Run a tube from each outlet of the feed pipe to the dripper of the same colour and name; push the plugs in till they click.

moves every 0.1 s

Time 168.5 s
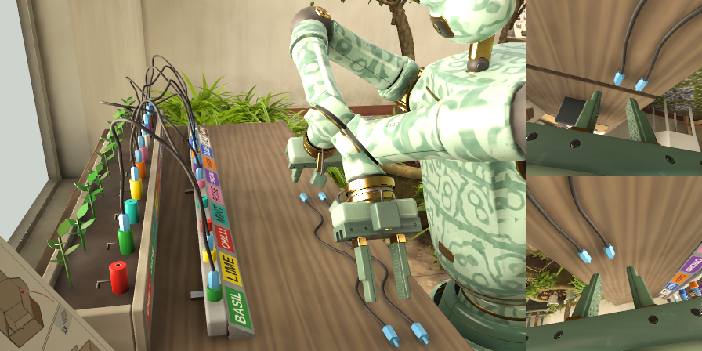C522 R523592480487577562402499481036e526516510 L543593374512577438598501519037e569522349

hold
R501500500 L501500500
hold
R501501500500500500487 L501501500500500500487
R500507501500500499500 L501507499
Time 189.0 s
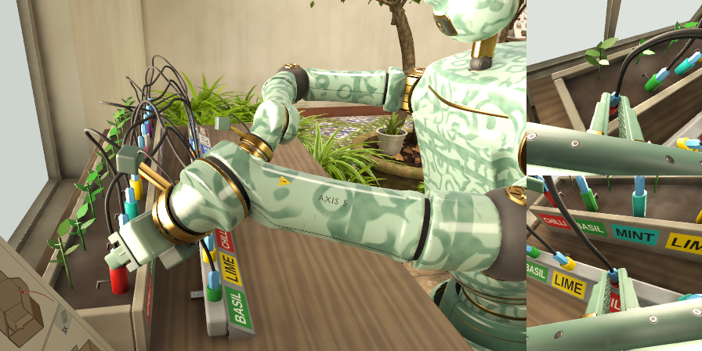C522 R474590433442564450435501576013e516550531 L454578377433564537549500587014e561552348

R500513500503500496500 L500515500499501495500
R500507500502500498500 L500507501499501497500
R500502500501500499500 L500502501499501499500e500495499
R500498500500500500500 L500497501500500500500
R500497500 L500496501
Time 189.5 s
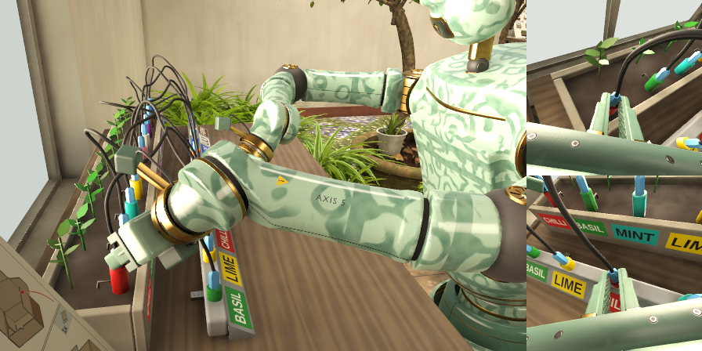C522 R474590433442564450435501576013e516549531 L454578376433564538549499587014e561551347

hold
hold
R500497500499500500523 L501496501501500502523
hold
hold
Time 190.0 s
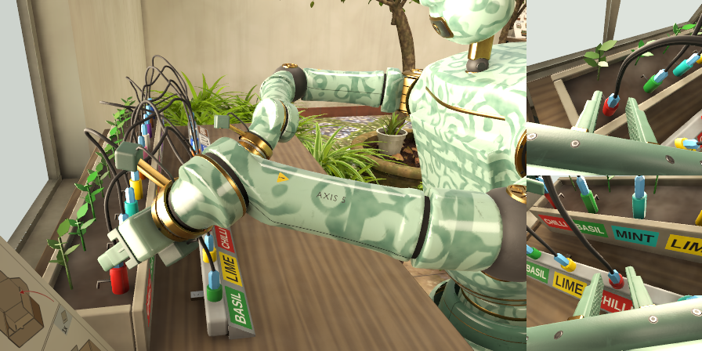C522 R474589433442564450435501576034e516549531 L453577377433564538549499587036e562551347

R501501500 L500501500500500500500
hold
hold
hold
R503494502e501492502 L510492496
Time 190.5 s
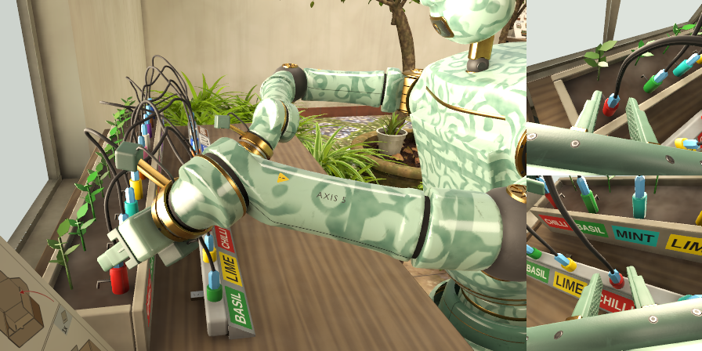C522 R474589433442564450435501576036e516549531 L454577377433564538549499587037e562551347

R506487505 L521485490
R511482507 L533479485
R514482508 L541481482
R516485508 L546485480
R517488508 L549489478
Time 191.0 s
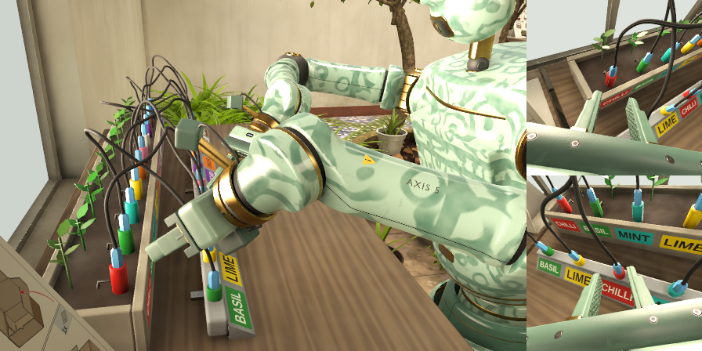C522 R480580437442564449435502576036e517543536 L474568368432563538549500587037e578548336

R519492508501500500500 L551494478
R521494509 L551498479
R526494509 L552498483
R532492509 L554495487
R539489509 L555491495
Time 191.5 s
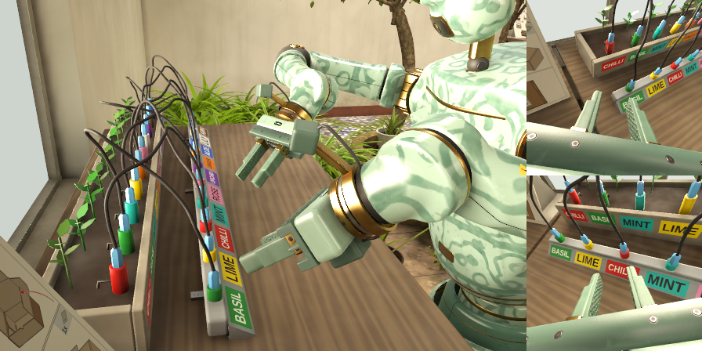C522 R494576441442564450435501576036e519538540 L502565359432563538548500587037e605549326

R545487509 L553488502500501499500
R548483509e507473499 L551483506
R545480509e509468499 L546480507
R536481507501500500500 L536480506
R526485504 L526483505
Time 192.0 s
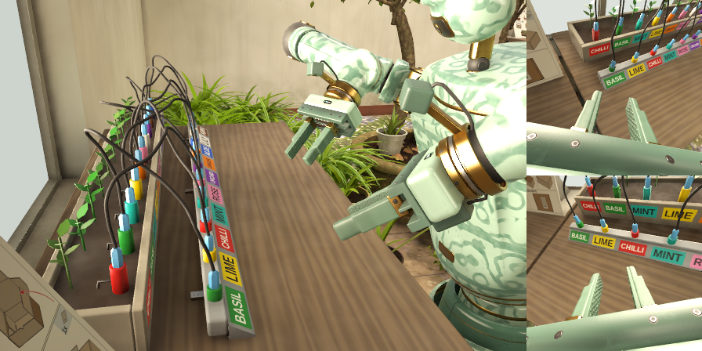C522 R516567446441564450435501576036e523525541 L525556362433564538549500587037e626550326

R514492502 L514491503
hold
hold
hold
hold
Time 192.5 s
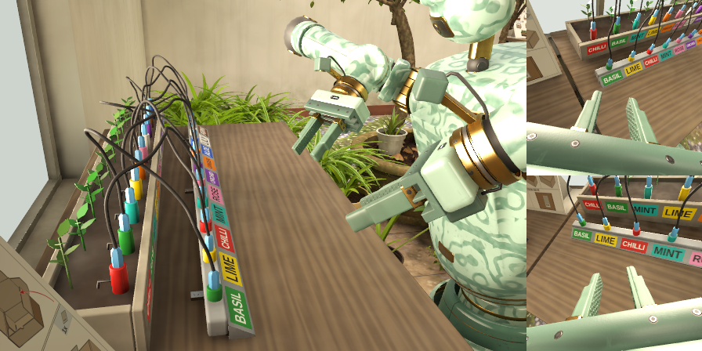C522 R518566446442564450435501576036e524522540 L527555363433564538549499587037e628550327

hold
hold
hold
hold
hold
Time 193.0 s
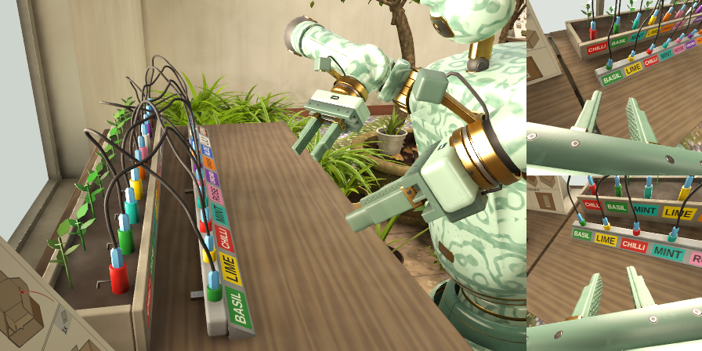C522 R518566446442564450435501576036e524522540 L527555363433564538549499587037e628550327

done
